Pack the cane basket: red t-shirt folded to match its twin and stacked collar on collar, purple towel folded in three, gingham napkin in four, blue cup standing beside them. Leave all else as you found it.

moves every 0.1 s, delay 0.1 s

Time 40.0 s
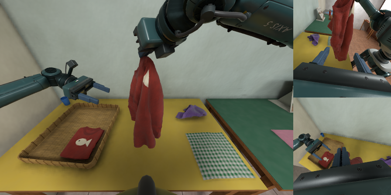C535 R493516338454552572584500554003e590506294 L451556338594531484483500401077e375541277 E500535

R498501490500487500500
R498501490500487500500
R498501490500487500500
R498502490500487500500
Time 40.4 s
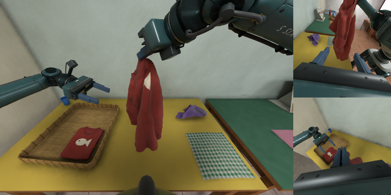C535 R492516333441552562572500569003e595511294 L451556338594531484483500401077e375541277 E500535

R498501489500487500500
R498502489500487500500
R498501489500487500500
R498502490500488500500
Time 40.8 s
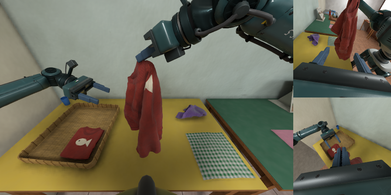C535 R491517328429552548556499583003e599517293 L451556338594531484483500401077e375541277 E500535

R499501494500492500500
hold
hold
hold
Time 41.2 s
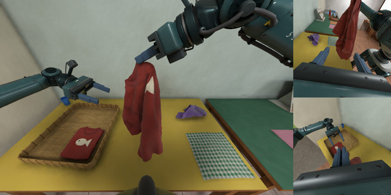C535 R491517327426552543550499587003e600518293 L451556338594531484483500401077e375541277 E500535

hold
hold
hold
hold
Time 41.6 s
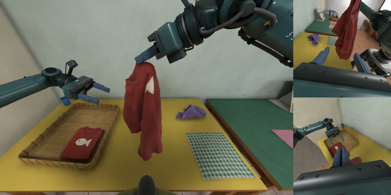C535 R491517327426552543550499587003e600518293 L451556338594531484483500401077e375541277 E500535

hold
hold
hold
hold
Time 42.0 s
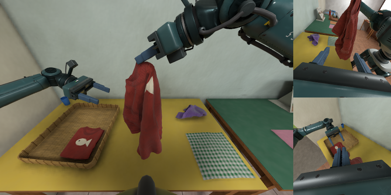C535 R491517327426552543550499587003e600518293 L451556338594531484483500401077e375541277 E500535

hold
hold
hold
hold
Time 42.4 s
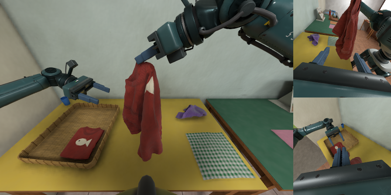C535 R491517327426552543550499587003e600518293 L451556338594531484483500401077e375541277 E500535

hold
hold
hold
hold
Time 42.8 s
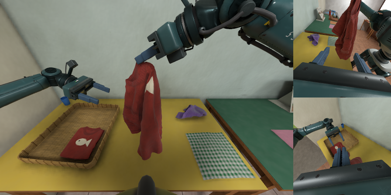C535 R491517327426552543550499587003e600518293 L451556338594531484483500401077e375541277 E500535

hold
L512498494499502497495
L524496488498505495489e504513504
L529495486498506494500e506517507
L528495486499505494493e507520507
